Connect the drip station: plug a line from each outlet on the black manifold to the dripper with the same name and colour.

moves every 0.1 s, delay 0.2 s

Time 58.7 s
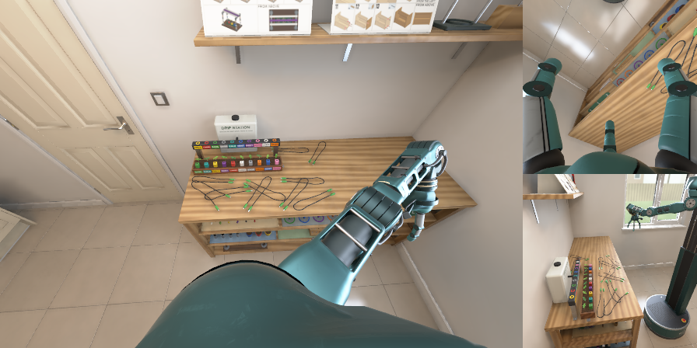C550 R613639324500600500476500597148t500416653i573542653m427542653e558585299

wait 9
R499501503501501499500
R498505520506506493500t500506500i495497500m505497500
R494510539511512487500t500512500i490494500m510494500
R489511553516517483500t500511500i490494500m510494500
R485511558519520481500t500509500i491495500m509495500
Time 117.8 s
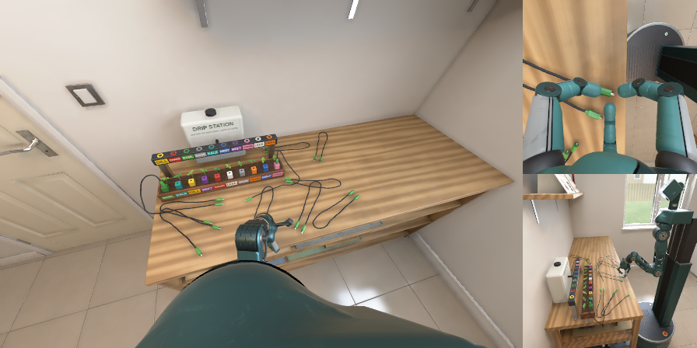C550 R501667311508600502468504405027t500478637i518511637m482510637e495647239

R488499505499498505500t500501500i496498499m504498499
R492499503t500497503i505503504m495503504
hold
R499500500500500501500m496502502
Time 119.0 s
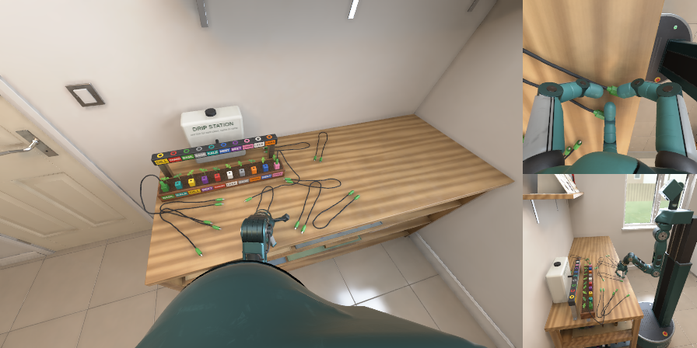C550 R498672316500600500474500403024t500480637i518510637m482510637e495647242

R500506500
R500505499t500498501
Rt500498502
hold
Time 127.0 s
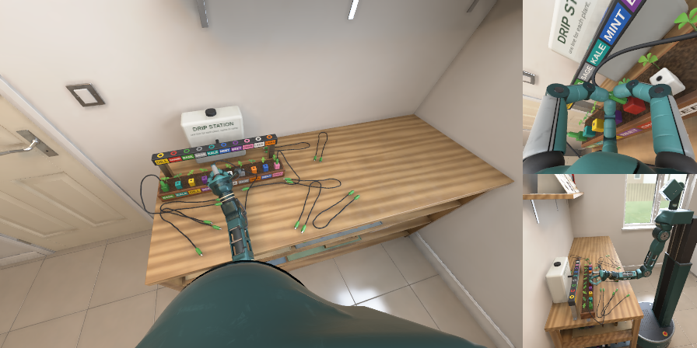C550 R446646381456517588512598487009t500489634i513507641m489506641e490645265

R505522496
R504521497
R504521497
hold
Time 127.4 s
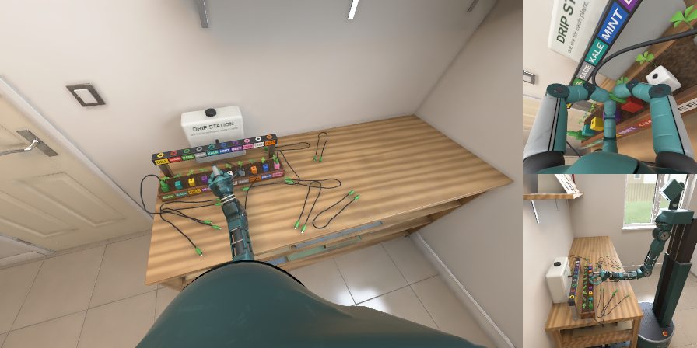C550 R446647381456517588512599487009t500489634i513508641m489506641e490645265

hold
R503514498
R501507499
R501502499
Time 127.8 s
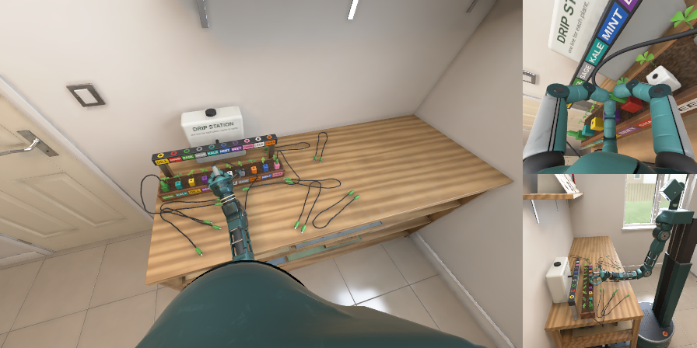C550 R446647381456516588511599487009t500489634i513508641m489506641e490645266

R501499499t500510494
R501498499t500505497i483490484m516491484
R501499498t500496501i495497492m503498492
Rt500490503i504502495m495503495
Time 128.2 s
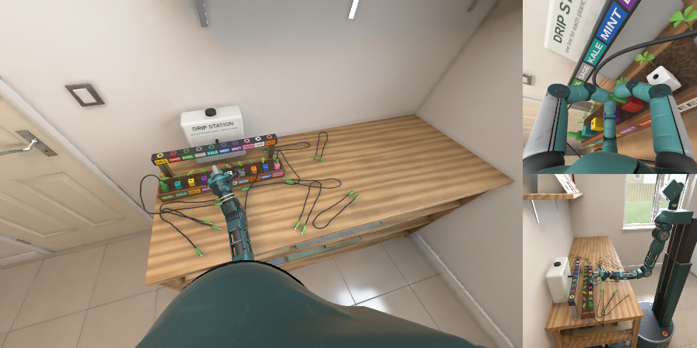C551 R446647381456520588513598484008t500490633i513507641m489506641e490645264

Rt500489504i505503496m494504496
Rt500488505i504503497m494503497
Rt500491504m497502500
Ri501500501
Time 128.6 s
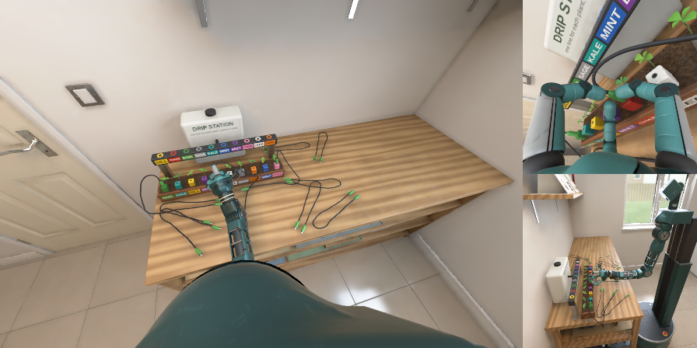C550 R446646380457520588513598484020t500483635i516509636m484509636e490646263

Rt500495503i500500501
R501497497
R503495493
R506492488
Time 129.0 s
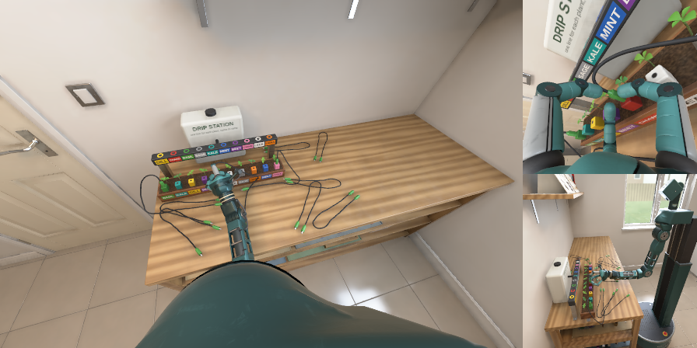C550 R446647380457521588513598483026t500479636i518511637m482510636e490646263

R509490483t500503499
R511487478t500504498
R513486475
R513485474t500502499
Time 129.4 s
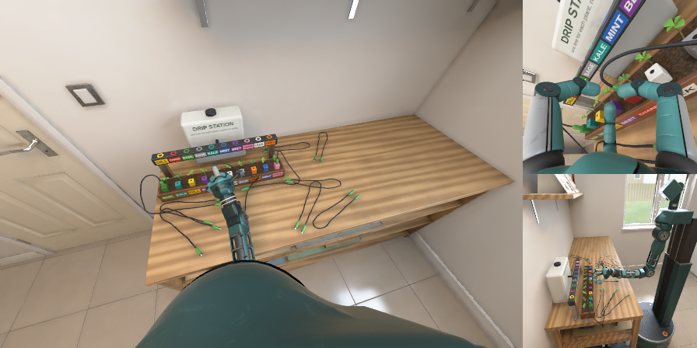C550 R449643374457521588513598483027t500477638i518510637m482510636e492646258

R512486477
R507492486
hold
R500500500
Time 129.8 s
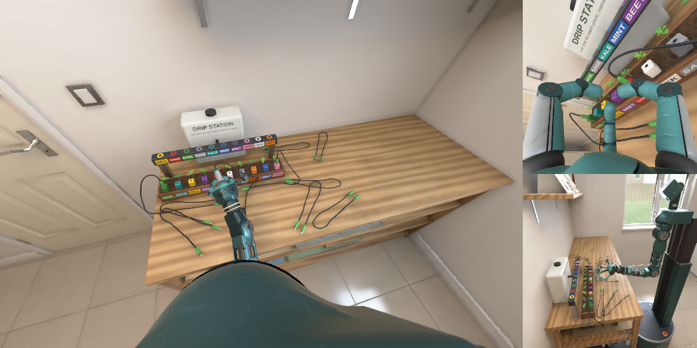C550 R454637364457521588513598483025t500479636i518510637m482510636e495647247

hold
R501500497499501500500
R506502481492506501500
R511503467486511502500
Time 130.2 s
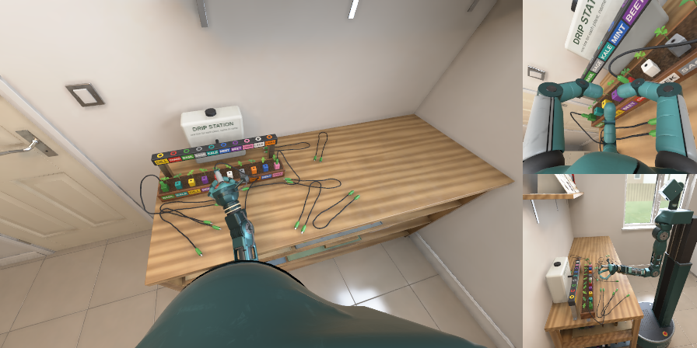C550 R455637363457521588513598483025t500480636i518510637m482510636e495647246

R513506466483512501500
R512509474483510500500
R511510481483509500500
R513513482479510499500
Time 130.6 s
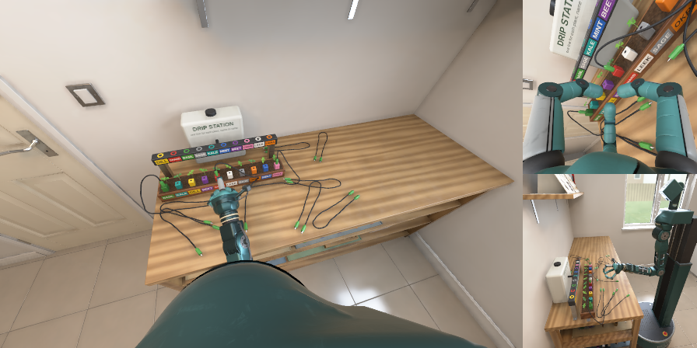C550 R459639352469538587508592463025t500480636i518510637m482510636e498647235

R517517480474511498500
R519519478470512498500
R519521479468511497500
R519523480467510496500
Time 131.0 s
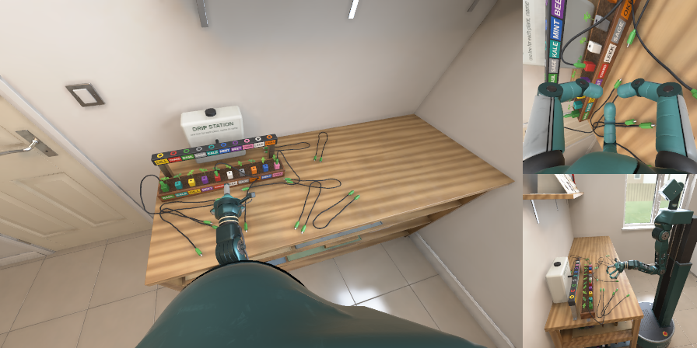C550 R466646343481565574501575434025t500480636i518510637m482510636e501646232

R519524482467508495500
R517523484468506495500
R515522485470505496500
R512519488475503497500
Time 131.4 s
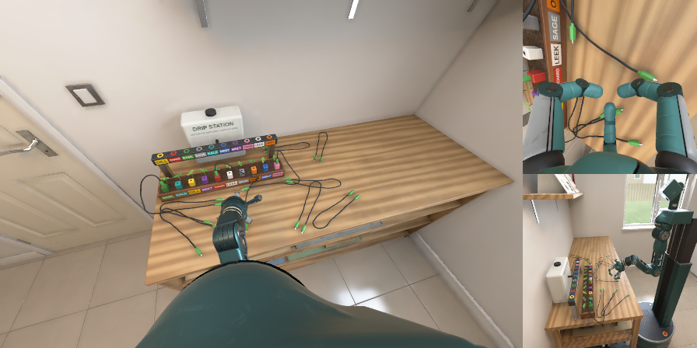C550 R474656334493592538494538408025t500480636i518510637m482510636e496647243

R508515492481502497500
R504511496487501498500
R502510499491501498500
R501508500495500499500
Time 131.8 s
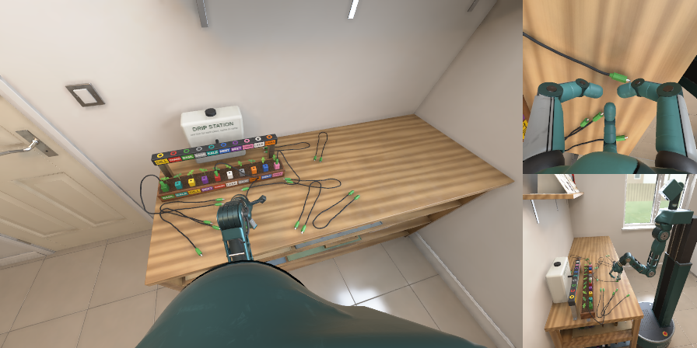C550 R478664328499600506491506401025t500480636i518510637m482510636e492647256

R500504500498500499500
hold
hold
hold
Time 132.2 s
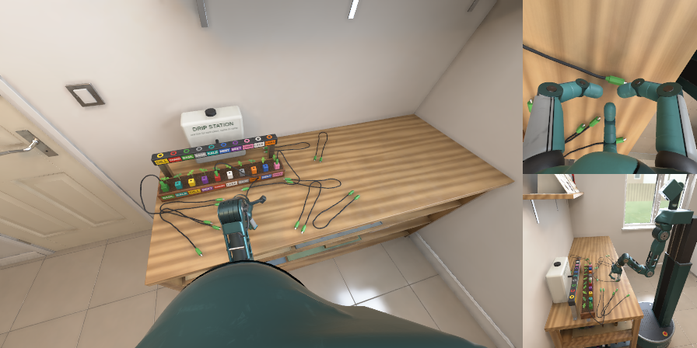C550 R479666328500600500491500400025t500480636i518510637m482510636e491646259

R503509503500498500500
R505518505500497500500
R505519505
R503515503
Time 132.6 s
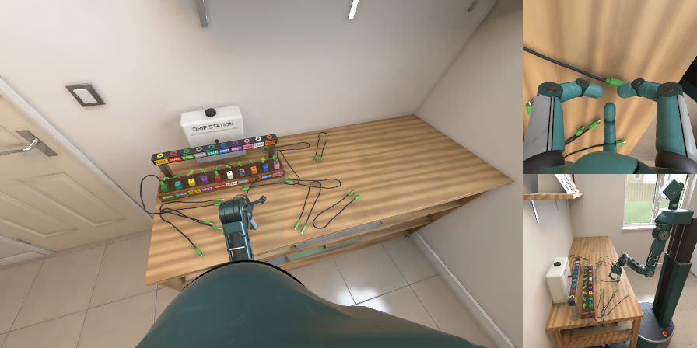C550 R480669329500600500493500400025t500480636i518510637m482510636e492646258

R502512501
R500509500
R500505500
R500504499
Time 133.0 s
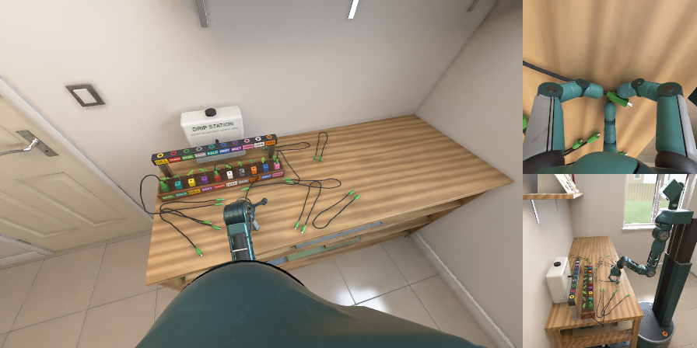C550 R481675330500600500493500400024t500480635i518510637m482510636e493647256

R500504499t500498502
Rt500498503
hold
Rt500497504
Rt500499503i497499500m502499500
Rt500502502i496497500m504498500
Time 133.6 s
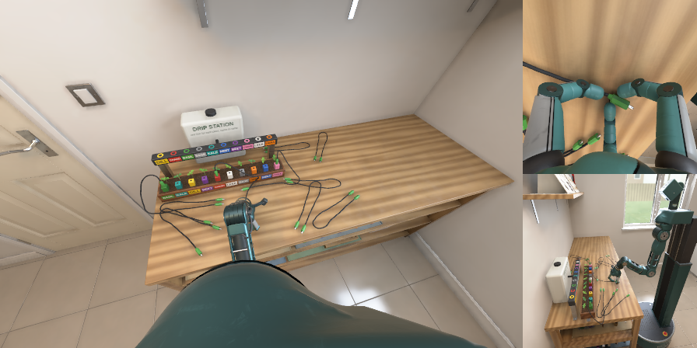C550 R481675331500600501493501400024t500481634i518510637m482510636e493647255

Ri495497500
Rt500497502i495497500m504498500
Ri499500500m504498500
Rt500497502i499500499m500500501
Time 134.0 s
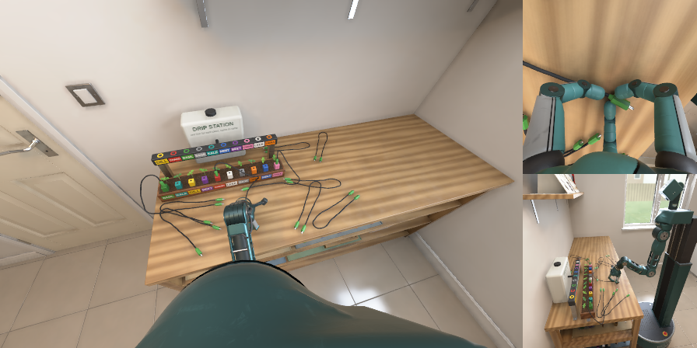C550 R481675331500600501493501400017t500483635i514508637m485509636e493647255

Rt500502500i495497496m504498497
Rt500506498i489494492m509495493
Rt500510496i484491488m515491488
Rt500510495i484491487m516491487
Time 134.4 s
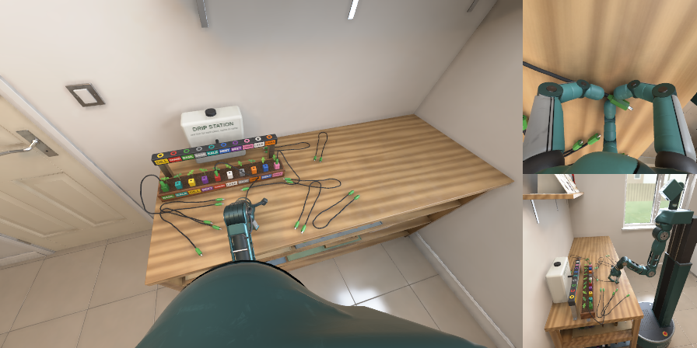C550 R481675331500600501493501400016t500482634i513507636m487508636e493647255

Rt500510496i484491488
Rt500508496i484491488m516491488
Rt500505499i483490488m516490488
Rm517490488
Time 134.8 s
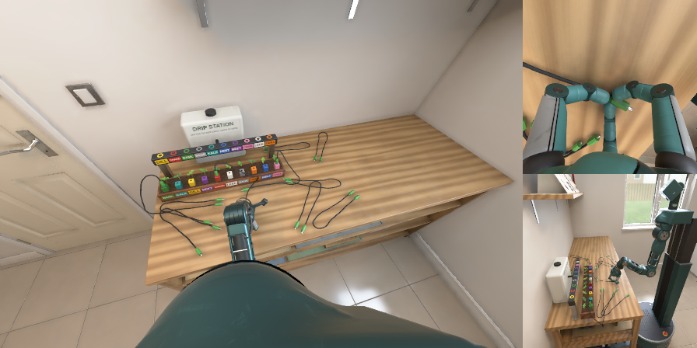C550 R481675330500600500493500400008t500491630i512507635m488507635e493647255

R500501499
R500498499t500505498i482490487m518490487
R500494499
R500489500i481489486m518489486
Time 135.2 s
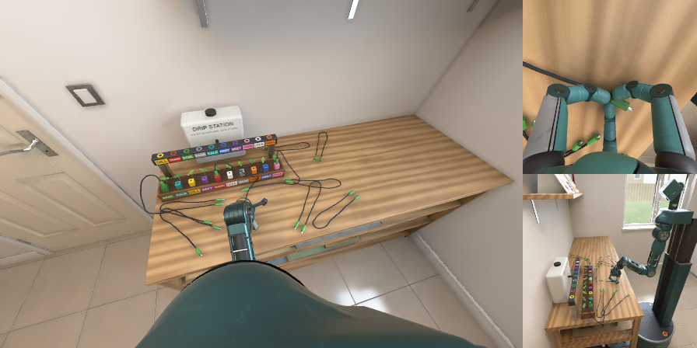C550 R481675330500600500493500400008t500491632i511507636m488507636e493647255

R500484500t500506496i481489485m519489486
R500480500
R500479500m519489485
R500487500
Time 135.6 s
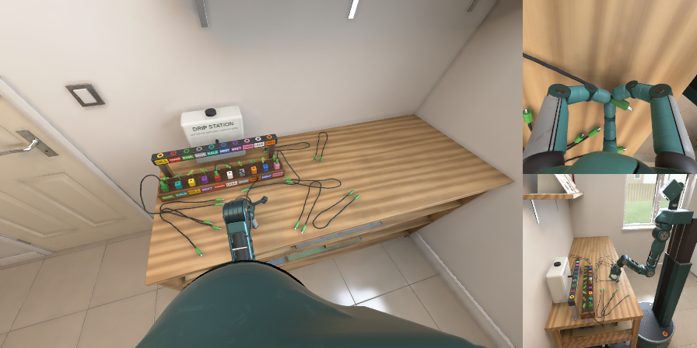C550 R481670330500600500493500400007t500491633i511507637m488507637e492647257

R500495500i480489484
hold
hold
R511498488502504500500
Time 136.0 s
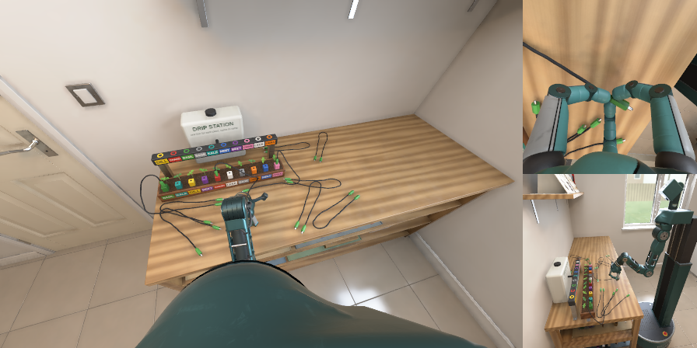C550 R481665330500600500493500400007t500492633i511506637m488507637e492646260

R522496477504509499500t500507495
R527493471506511499500
R524489472507512499500
R512483482507513498500m520489485
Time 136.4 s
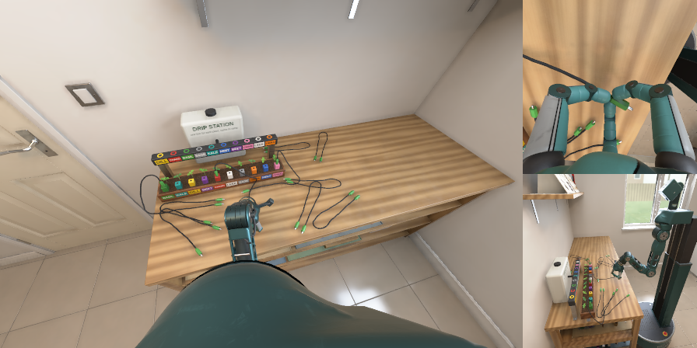C551 R487664324501600504485504401007t500492633i511506637m488507637e493647254

R497477495508513497500
R483478509509513498500
R474482518510512498500
R470484522511512497500
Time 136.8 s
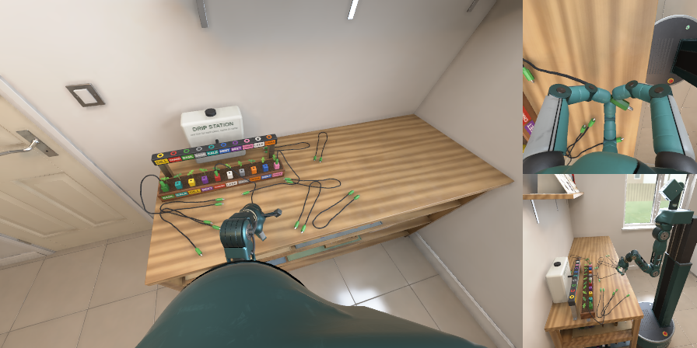C550 R490656319505599516467516407007t500492633i511507637m488507637e495647247

R470485522512511497500i480488484
R470485522514510497500
R470485522515509497500
R470485522516508497500m520488484
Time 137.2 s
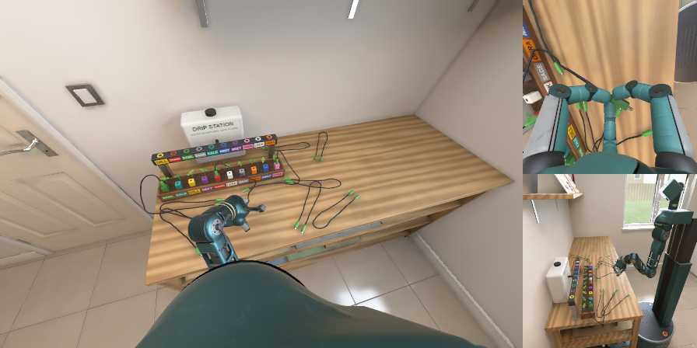C550 R478649328513594530453533418007t500492633i511506637m488507637e489647256

R471485521516507497500
R471485520516505497500
R470485519517503496500
R469485518517502496500
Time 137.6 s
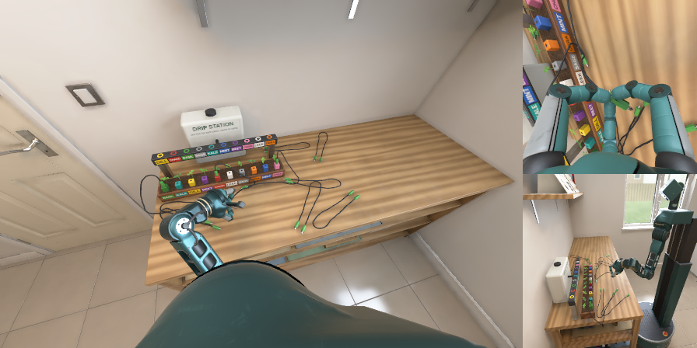C550 R465643338522584549447553434007t500492633i511506637m488507637e481645261

R469484517517500496500
R469484516517498496500
R468484515517496496500
R468483514517495496500
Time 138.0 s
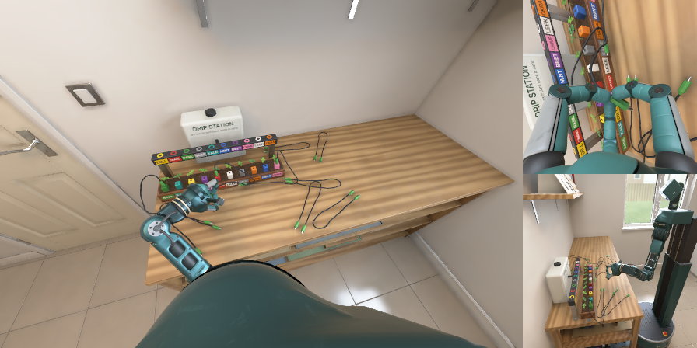C550 R452635346528568568449570450007t500492633i511506637m488507637e473643264

R469482513516493495500
R468482512515492495500
R468482511514490495500
R468482511512489495500
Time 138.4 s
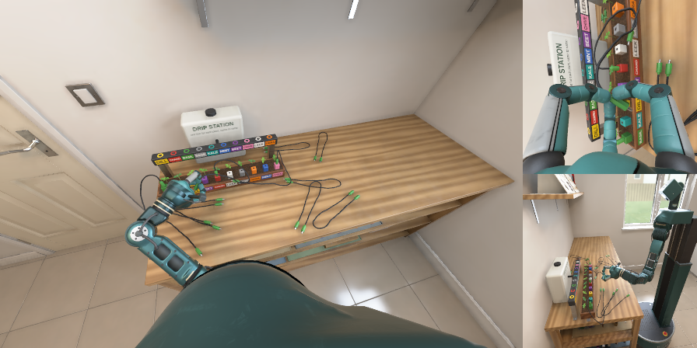C550 R439627352525548584458584465007t500492633i511507638m488507637e468641264

R469482512511488495500
R470483515510487495500
R471484518509487495500
R472486521507487495500
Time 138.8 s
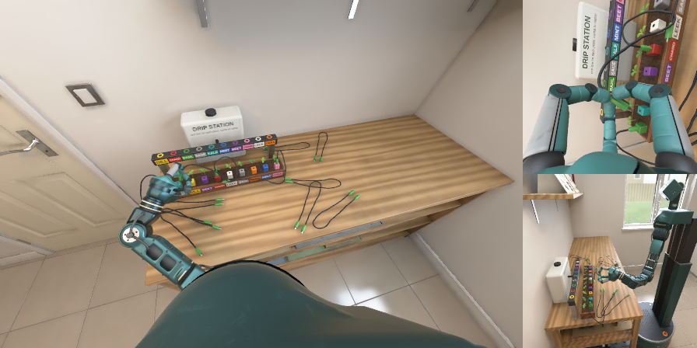C550 R424619358514531594470592475007t500492633i511507638m488507637e464639266

R474488524506486495500
R477491529505486495500
R480494532504486495500
R484497535503487495500
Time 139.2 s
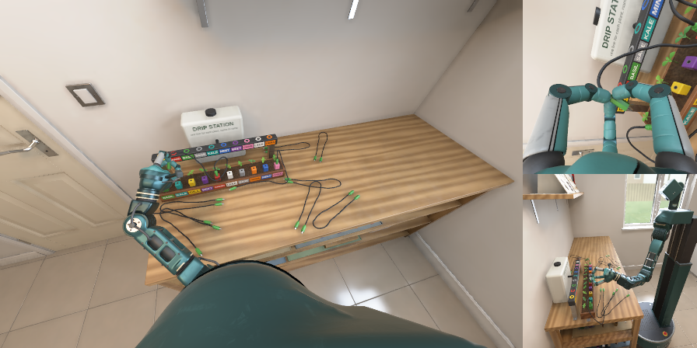C550 R412613368497520598481596479007t500492633i511507638m488507637e462637270

R486499536502487495500
R487502537501487495500
R488504537500488495500
R489507536500490495500
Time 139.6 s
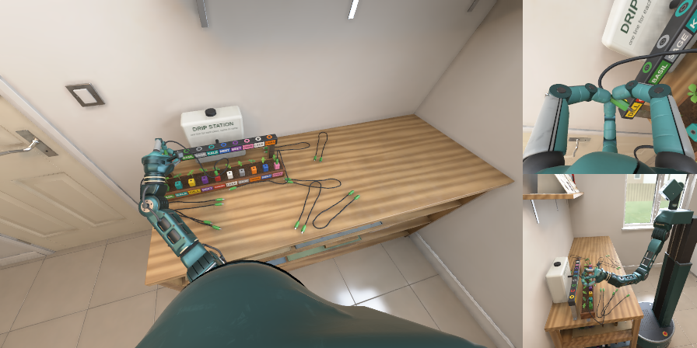C550 R404612383480518596492598481007t500492633i511507638m488507637e461634278

R489509533499491496500
R490510527499493497500
R493509520499495498500
R496505510
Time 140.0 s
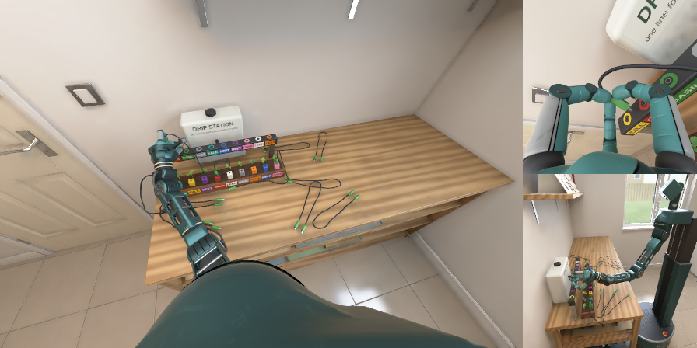C550 R399616397468520593502598479007t500492633i511507638m488507637e460628288

hold
hold
hold
R500500500
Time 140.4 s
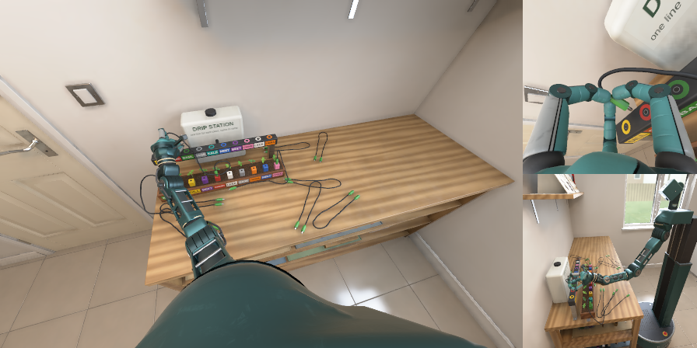C550 R398617401465521591504598479007t500492633i511507638m488507637e459624293

hold
hold
R500502501
R499507502501500499500
R499510504
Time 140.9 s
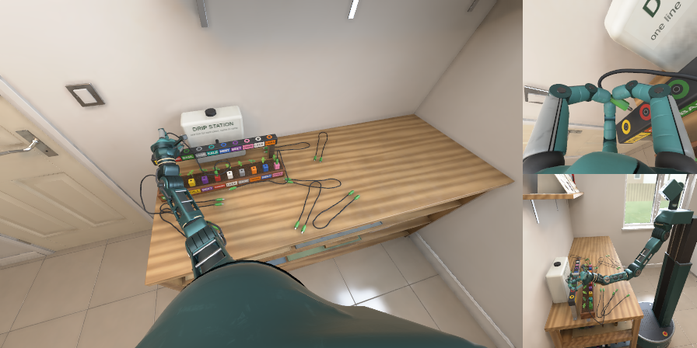C550 R398618401465521591504598479007t500492633i511507638m488507637e459624293

R498510504500500499500
R499509502500500499500
R499510500
R500510500
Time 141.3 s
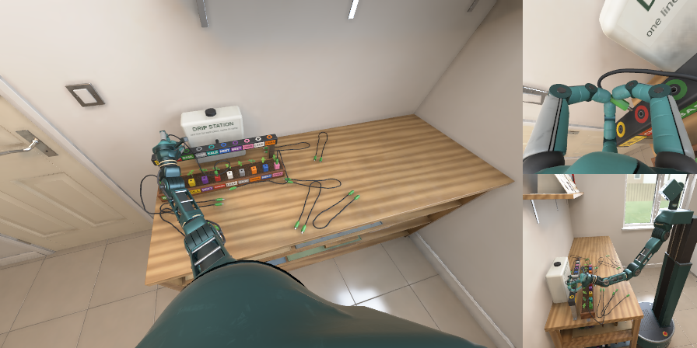C550 R397621403466521592505598480007t500492633i511507638m488507637e458623294

R500507500
R500506500
R500506499
R501505497
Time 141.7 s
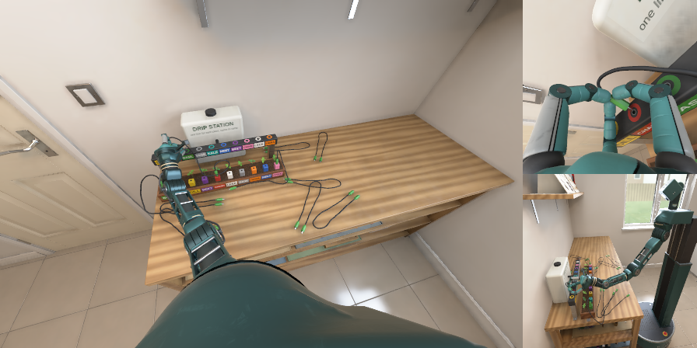C550 R397625403466521592505598480007t500492633i511507638m488507638e458622294

R502506495t500507494
R503505493i479488483
R503507492
R503508491t500508494
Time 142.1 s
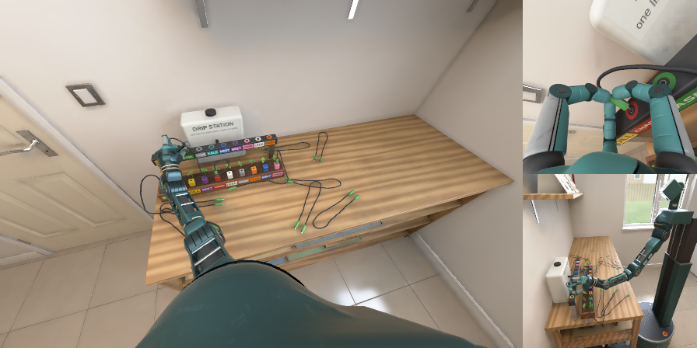C550 R398626402466520592505598480007t500492634i511506638m488507638e458623294

R504510490m521488482
R503513490
R502518492
R501521494
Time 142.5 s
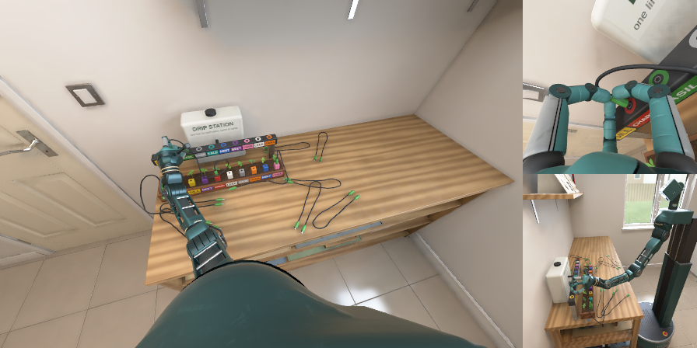C550 R399625399466519592504598482007t500491633i511506639m487507639e459626291

R501524495
R501525495
hold
hold
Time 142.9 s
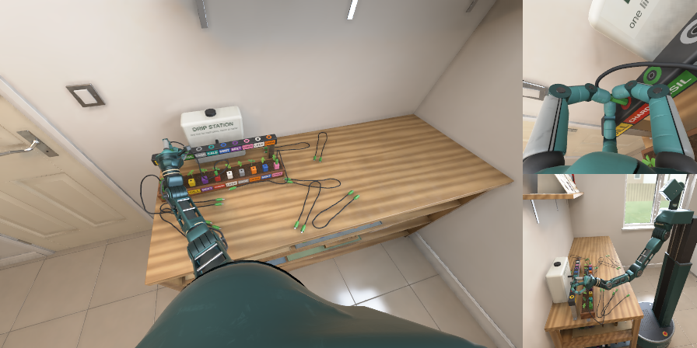C550 R399627398466517592503598483007t500491633i511506640m487507640e459627291

R500513498
R500507499
R500502499
R500499499t500508496i479488480
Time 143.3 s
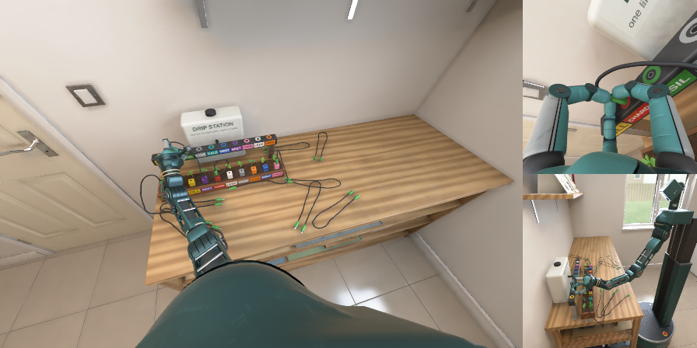C550 R399627398466518592504598482007t500492633i511506640m487507640e460627290

R500498499t500503498i485491485m516491485
Rt500494502i497498493m505497493
Rt500488504i505503496m496502496
Rt500487505i506504497m495503497
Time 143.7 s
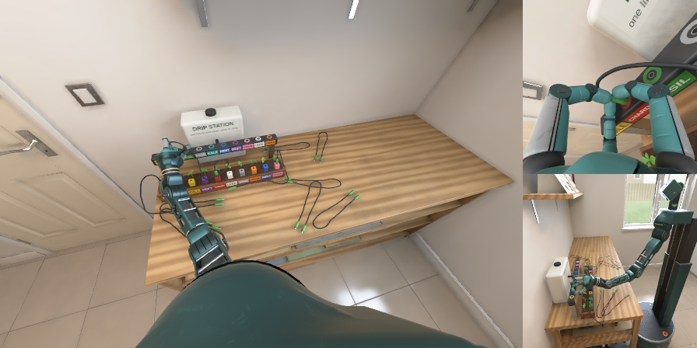C551 R399626397466521592505598480007t500492632i511507640m487507640e461628289

Rt500486506i506503498m495503498
Rt500489505i504502500m497502500
Rt500492504i501501500m499500500
hold
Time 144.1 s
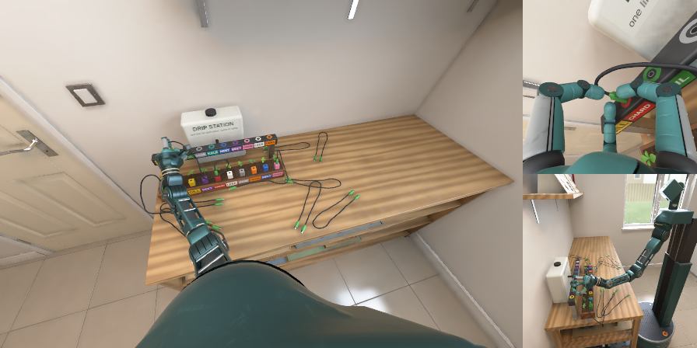C550 R399626397466521592505598480024t500481635i518510636m482510636e461628289

R501498498
R503495493t500496503
R505492487
R507490482t500502500
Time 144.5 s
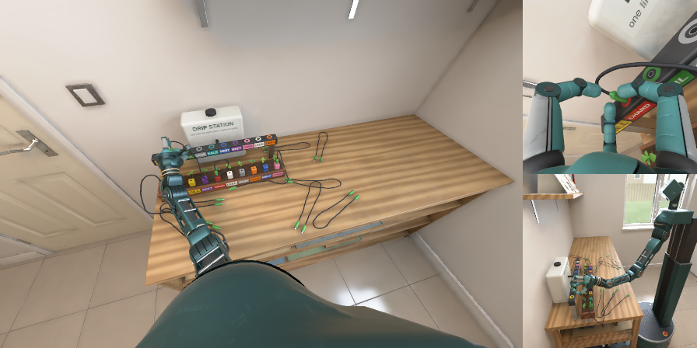C550 R400626396466521592505598480027t500476637i518510636m482510636e461628289

R509487477t500504498
R510485473t500505498
R510485472
R509486476
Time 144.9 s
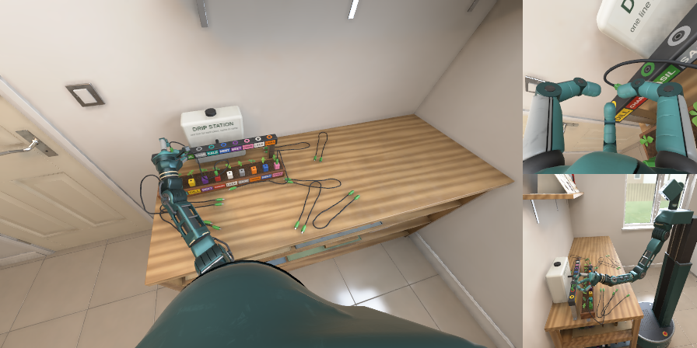C550 R403621388466521592506598480026t500477638i518510636m482510636e465633282

R506492486
R502497495
hold
hold
